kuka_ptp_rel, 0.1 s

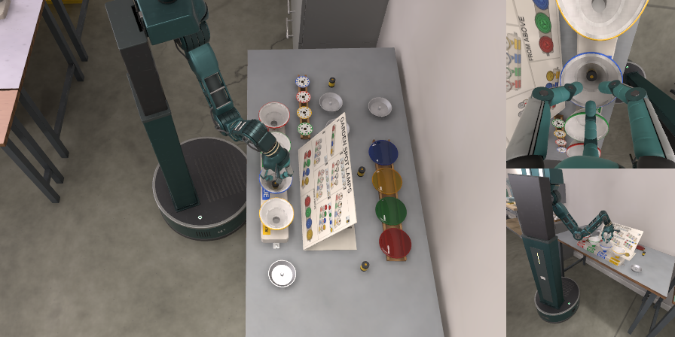R joints 79 31 110 22 -104 159, 214 -444 166, 2 -1 -100, -71 71 -2, 30, tips 0 -23 152, 20 12 153, -21 12 153. Torso joints 652. Base. Camera -110 -1200 1741, 14 45 -88, 94 -35 -3

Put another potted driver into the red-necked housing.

PTP_REL {A1 -1.60, A2 -0.57, A3 2.05, A4 -0.10, A5 -1.05, A6 0.67}
GRIP(38.8)
SET_thumb({thumb_x 0.0, thumb_y -2.5, thumb_z 0.0})
SET_index({index_x 1.9, index_y 1.0, index_z 0.0})
SET_middle({middle_x -1.9, middle_y 1.0, middle_z 0.0})
